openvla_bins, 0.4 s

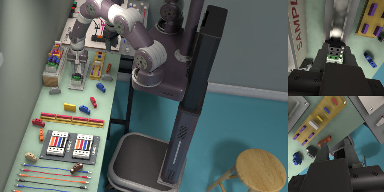R -177 -265 1973, -11 69 72, 59 -54 61, 37. L -340 -133 1888, -11 69 72, 99 14 2, 37. Base. Camera 1378, 11 -69 -72

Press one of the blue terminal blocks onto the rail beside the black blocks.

128 128 128 128 128 128 101 151 178 72 125 153 155 122 128 128 128
